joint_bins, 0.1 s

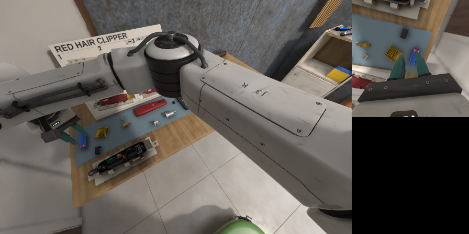R joints -4 87 -94 79 88 -86 59, 835 378 921, -1 0 -100, -41 91 0, 31. Torso joints 391. Base. Head -28 54. Camera 507 161 1302, 51 -27 -81, -47 -88 0

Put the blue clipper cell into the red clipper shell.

124 125 128 119 126 129 149 83 129 128 128 128 128 128
